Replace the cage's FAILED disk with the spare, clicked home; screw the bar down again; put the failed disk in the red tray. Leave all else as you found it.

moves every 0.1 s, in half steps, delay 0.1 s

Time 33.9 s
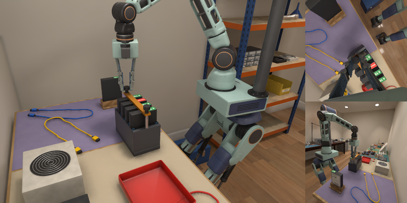C526 R476589467499600500597501523023e541493520

R501504498500384496500
R502504497500386496500e469528537
R502504497500384496500
R502504497500410496500
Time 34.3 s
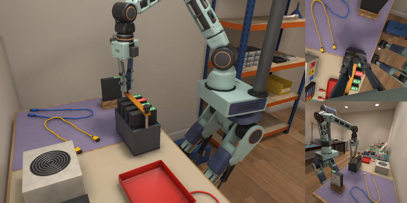C526 R476589467499600500545501589023e537496527

R502504497500456496500
hold
hold
R502504497501502498511
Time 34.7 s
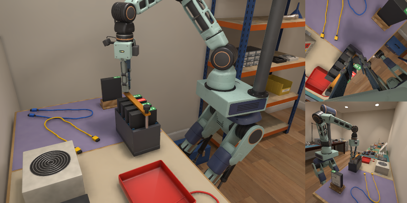C526 R476589467499600500516500599023e534499531

hold
hold
hold
R499500502500508500500
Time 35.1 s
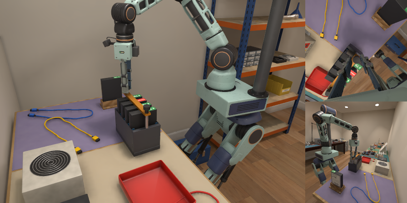C526 R476590467500600500516500599034e533500530

R500500500500548500500
R500500500502592501500
R500500500502612501500
R500500500499616502500
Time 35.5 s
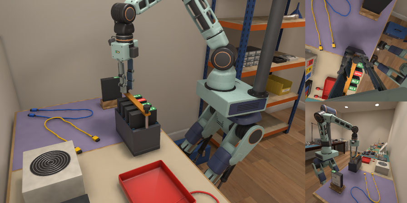C526 R476590467500600500559499581034e536497527

R499498502501614503500e519484474
R499498502501614503500
R500500500501614503500
R500500500499616502500
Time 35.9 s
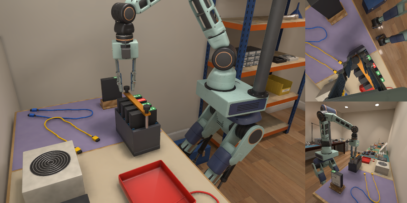C526 R476590467500600500600500496034e541492519

R500500500500616500500
R499500502500614500500
R500500500501612503500
R500500500501614503500
